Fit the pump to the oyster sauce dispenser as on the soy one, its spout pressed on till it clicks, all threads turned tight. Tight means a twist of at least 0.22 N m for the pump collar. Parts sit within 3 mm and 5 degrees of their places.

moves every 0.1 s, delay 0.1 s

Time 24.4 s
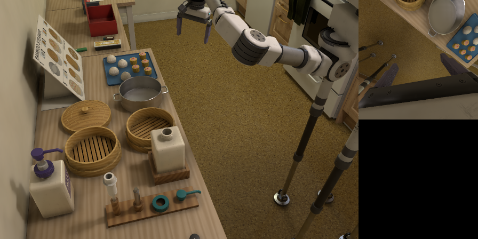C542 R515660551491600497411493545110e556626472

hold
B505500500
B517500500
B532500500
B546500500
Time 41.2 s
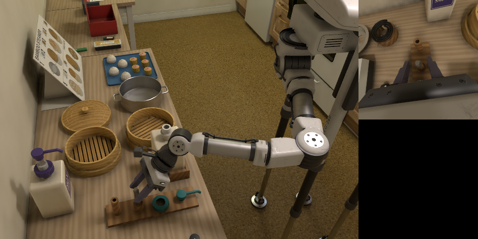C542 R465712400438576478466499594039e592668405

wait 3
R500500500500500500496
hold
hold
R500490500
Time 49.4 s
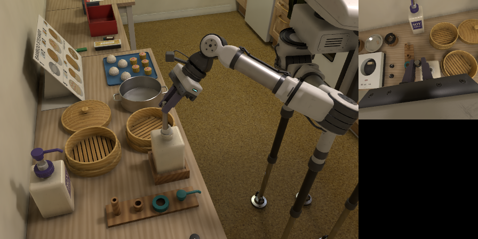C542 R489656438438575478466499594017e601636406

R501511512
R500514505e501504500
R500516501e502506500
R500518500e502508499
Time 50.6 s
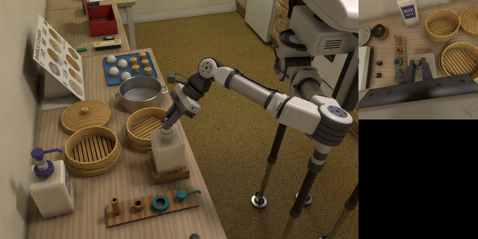C542 R489680444438575478466499594017e599645405

hold
R500501500
R500501500501500499528
hold
hold
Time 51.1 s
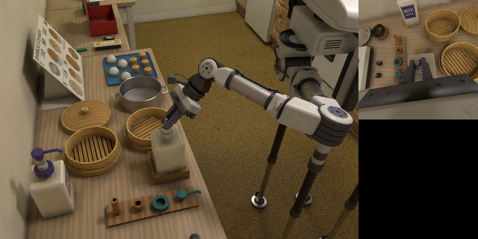C542 R489680444438575478466499594017e599645405

hold
hold
R500500500500500500500
hold
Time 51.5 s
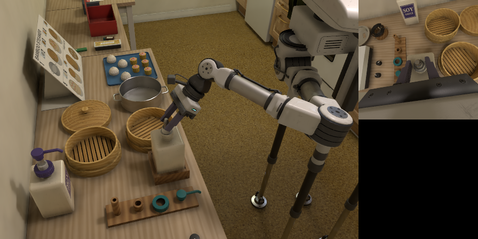C542 R489680444438576479466499594035e599645405

hold
hold
hold
R504491502
R509482503
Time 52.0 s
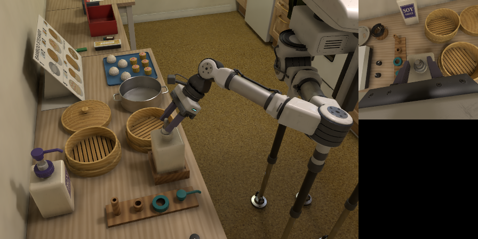C542 R489680444438576479466499594045e599645405

R511476501502498500500
R510475497505494500528
R505479487510488499500
R499485478515483499500
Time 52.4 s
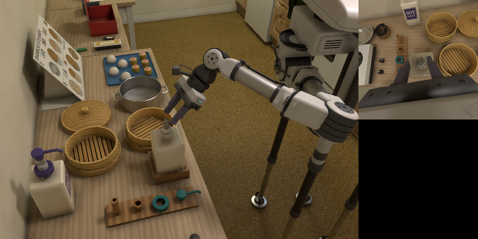C542 R493671444439576479462496592045e602642405

R494492469520476499500e497500500
R491498463523470498500e492500500
R491507464524466497500e489504499
R492517469523465497500e486508499
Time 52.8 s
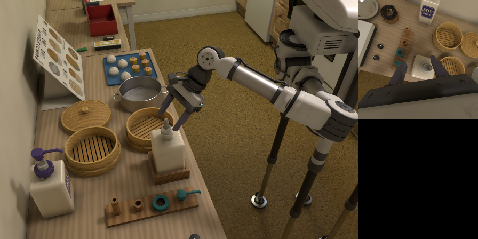C542 R491667432448584482433474569069e601641405

R494529474522464497500e487512499
R496538479520463496500e489517498
R497543482518462495500e486516499
R497545484517462495500e488518499
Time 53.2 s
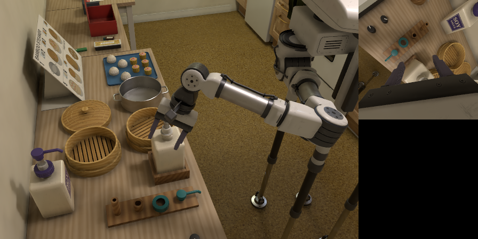C542 R488678420462592487408464513073e595647405

R497545485515461495500e487519500
R497545485514461494500e485519501
R498545484513460493500e483518502
R498544484511460492500
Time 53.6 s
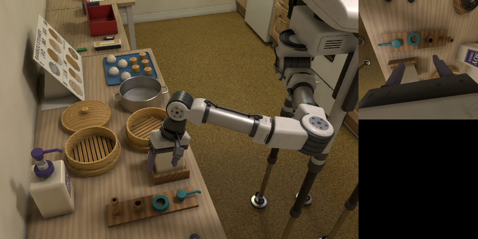C542 R487698413477597493415476452073e589655405

R498543485509461492500
R497540486507464492500
R498533488505470493500e482513505
R499525491503477495500e487509504
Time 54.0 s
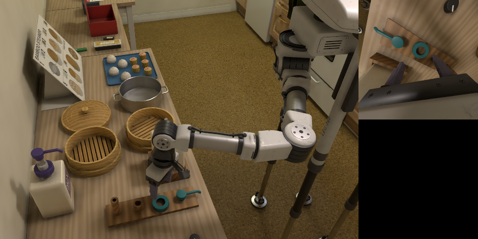C542 R486717406493600498455495411073e580663407

R500516495501485497500e493504502
R499510497500492498500
R499503498500496499500
hold
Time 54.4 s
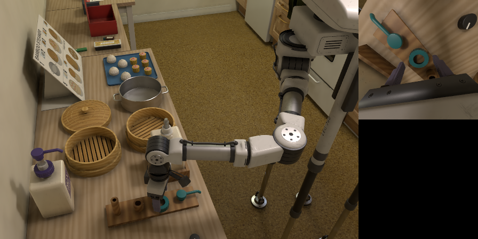C542 R485725404499600500478500402073e576666408

hold
hold
hold
R500506500
R500511500
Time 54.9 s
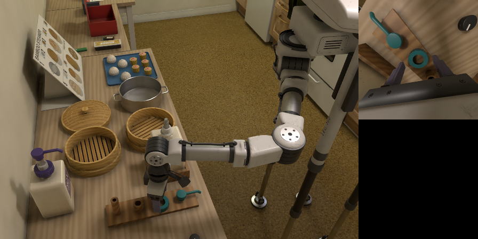C542 R485725403499600500479500402073e576666408

R500514500
R500513500
R500509501
R499505501
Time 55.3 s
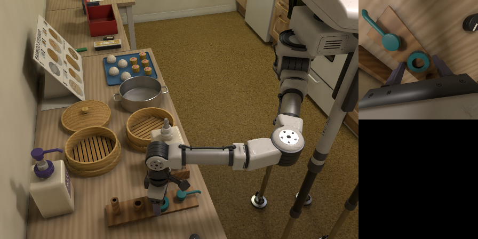C542 R485730403499600500479500402073e576669408

R499502500
hold
R500500500
R500500500500500500476
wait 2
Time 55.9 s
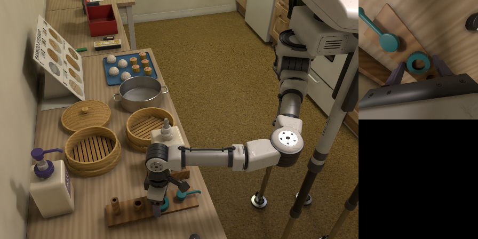C542 R485732404499600500479500402073e576670408

hold
hold
hold
hold
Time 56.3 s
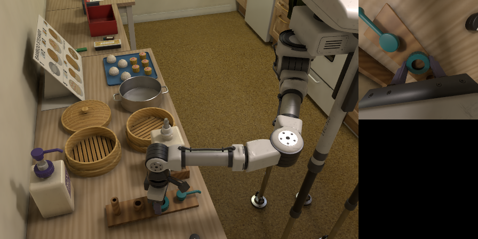C542 R485732404499600500479500402053e576670408

hold
R500491500
R500480501500498500500
R501466502500492500500e501483498
R501457504500485500500e500478498
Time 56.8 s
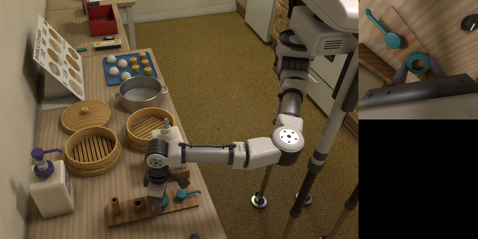C542 R485726404499600500482500402053e576668408

R502452508500473500500e499477498
R502452512501461500500
R502451514501454500500
R502451515500451499500e499473501
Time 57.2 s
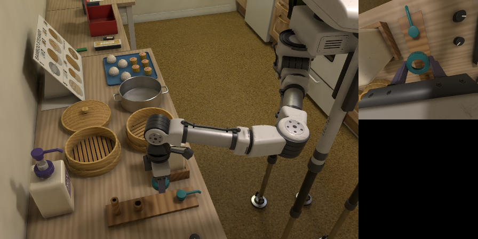C542 R486705408499600500528500404053e576659407

R503452515500450499500e497469502
R503452515501449500500e501461503
R503453516501449500500e502460505
R503454517500449500500e499463507
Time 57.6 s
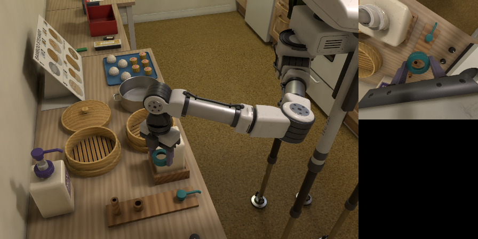C542 R487684414499600500586501449053e576646408

R503463521500449500500e499471507
R503471525500450500500e501477506
R505483528501452500500e503483504
R505493531501455500500e503485504
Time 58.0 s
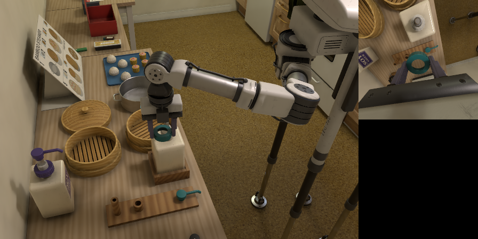C542 R489669424500600500598501522053e576632411

R505500528500463500500
R504503524500471500500
R503504516501481500500
R502503510501489500500
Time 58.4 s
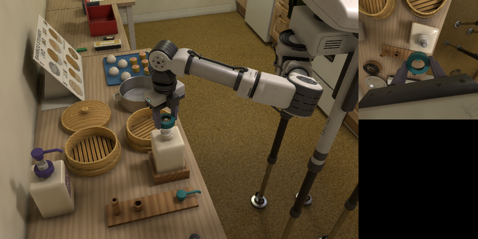C542 R491669435500600500574500567053e577627412

R501501504500495500500
R500500501
hold
hold
hold
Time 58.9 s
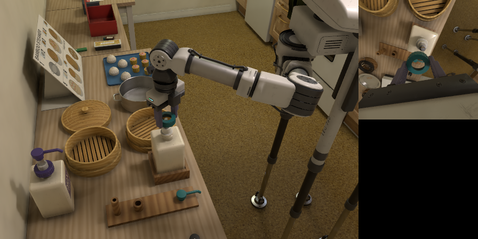C542 R492670437500600500570500572053e577626412

R499502509
R498506518
R497513519500500500500
R497520514e495504500
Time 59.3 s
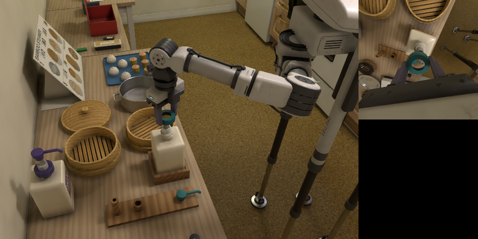C542 R491671442500600500570500571053e576627413

R499526507
R500527502
R500522500
R500515500
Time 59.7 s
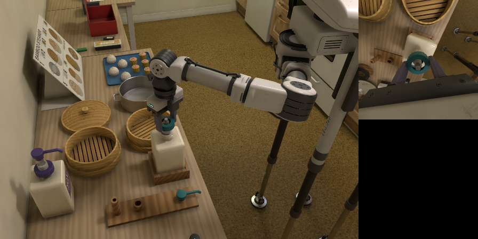C542 R491682445500600500570500572053e575630412

R500511500
R500508500
R500504500
R500503500
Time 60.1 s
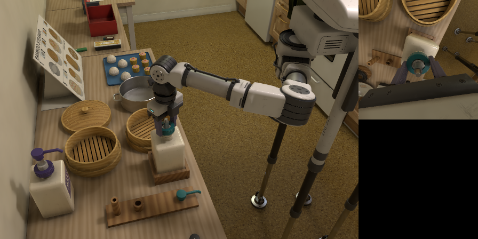C542 R491686445500600500570500572053e575633411

hold
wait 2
R501502499
R501503499
R500505499
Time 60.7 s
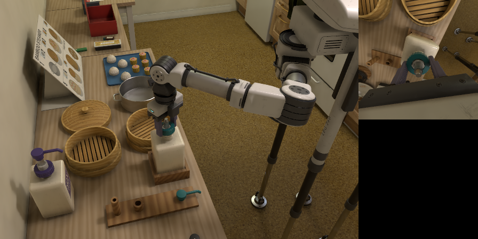C542 R491686445500600500570500572053e575633411

hold
hold
R500501499
R500497499
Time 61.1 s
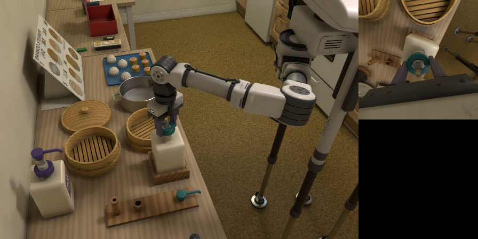C542 R491686445500600500570500572053e575633411

hold
hold
R501501500
R500504500
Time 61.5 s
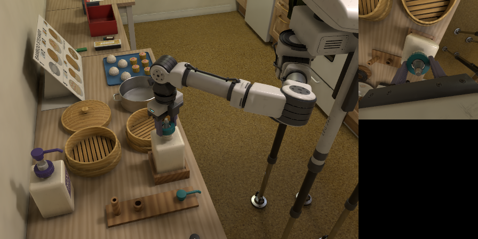C542 R491685444500600500570500572053e575633411

R500505500
R500507500
hold
hold
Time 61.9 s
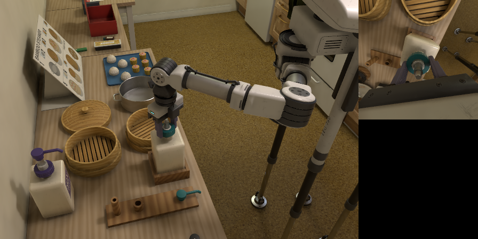C542 R491688444500600500570500572053e575634411

hold
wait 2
R500500500
R500503500
R500505500500503500500
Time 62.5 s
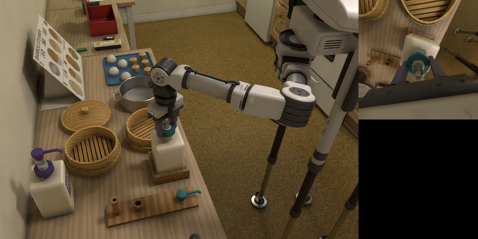C542 R491688444500600500570500572053e575634411

R500503500500523500500e500503499
R500502500500543500500
R500502501500553500500e499511498
R500502501500555500500
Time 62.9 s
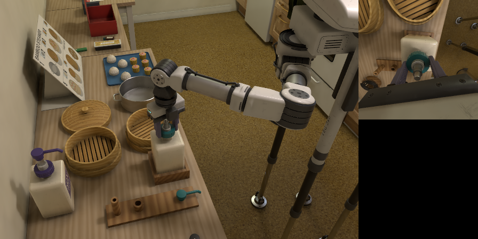C542 R491689444500600500589500545053e575636410

R500502501500555500500e499511498
R500502501500555500500
R501502501500556500500e500510498
R501502501500556500500
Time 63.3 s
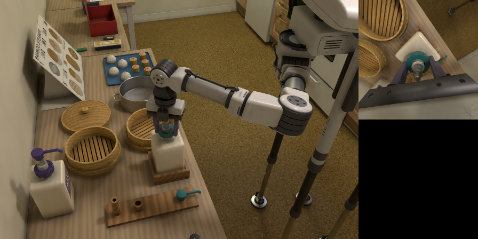C542 R491689444500600500597500476053e574641410

R501502501500555500500e499509499
R501502500500555499500
R501502500500555499500e499509499
R501502500500555499500
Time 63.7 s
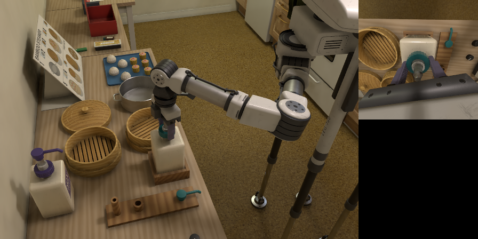C542 R491689444499600500538500408053e573645409

R502502500500555500500e500508499
R502502500500555500500e502496500
R502502499500556499500e504489500
R502502499500556499500
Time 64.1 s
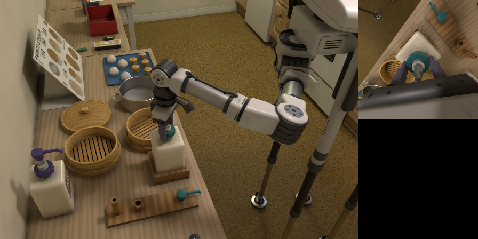C542 R491689445499600500458500409053e573646409

R501502499500555500500e501505499
R501502499499555500500
R501502498499555500500e498506500
R501502498499555500500e503492500
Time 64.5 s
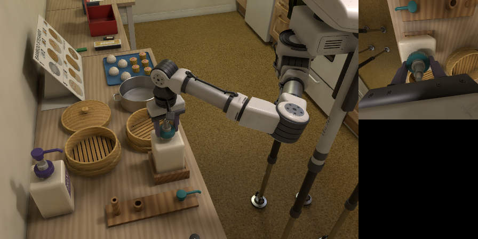C542 R491689445499600501405500470053e573647409

R501502498500555500500e504490500
R500502498500555500500
R500502498500555500500e500507499
R500502499500555500500
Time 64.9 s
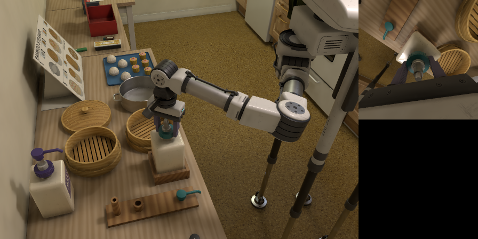C542 R491689445500600501408499540053e573646409

R500502499500555500500e498506500
R499502499500555500500
R499502499500555500500e498507500
R499501499500551500500
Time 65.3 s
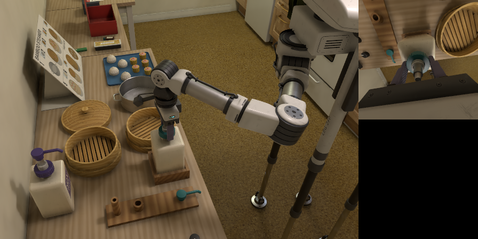C542 R491689445500600500477500597053e573649409

R499501500500532500500
R499501500500512500500
hold
hold
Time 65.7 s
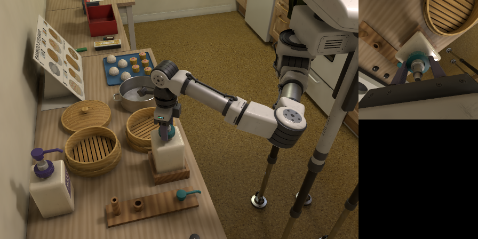C542 R491689444500600500526500597053e572651409

R499501500500500500510
hold
hold
hold
R500501500500496500500
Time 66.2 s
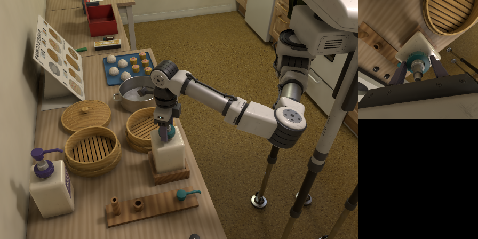C542 R491689444500600500526500596063e572651409

R500500500500477500500e501496500
R500500500500456500500e505482500
R500499500500446500500e506474501
R500499500500445500500e503479502
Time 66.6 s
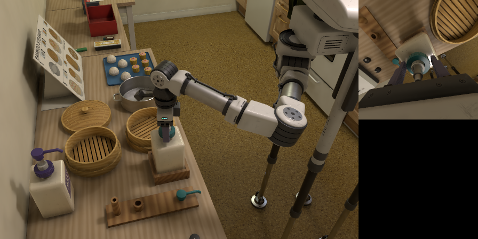C542 R491690444500600501493499600063e573648409

R500500500500445500500
R500500500500445500500e502491501
R500500499500445500500
R500500500500445500500e501489502
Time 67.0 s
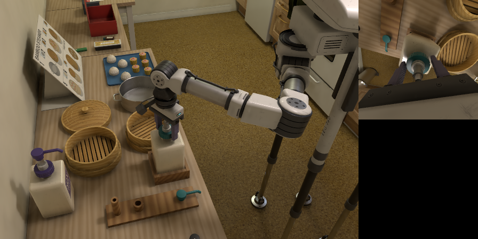C542 R491690445500600501422500562063e574641409

R500500500500445500500
R500499500500445500500e502488502
R500500500500445500500
R500500500500445500500
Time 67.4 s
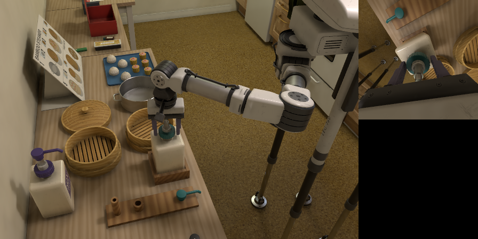C542 R491690444500600501401500485063e575637410

R500500500500445500500
R500500500500445500500
R500500500500445500500e501488503
R500500500500445500500
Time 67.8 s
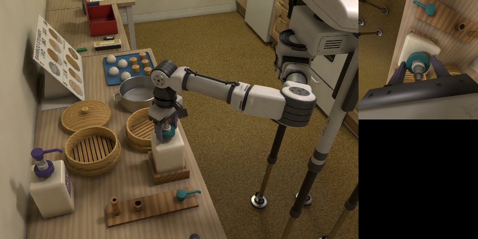C542 R491690444500600500444500417063e575634411

R500499500500445500500e501484505
R499500500500449500500
R500499500500468500500
R500500500500488500500
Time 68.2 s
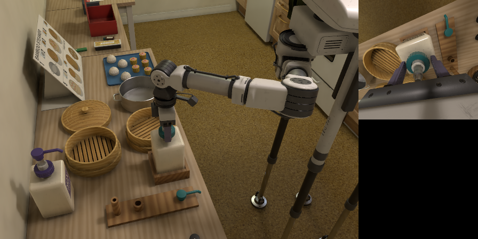C542 R491689444500600500513500401063e576627413

hold
R500500500500501500486
hold
hold
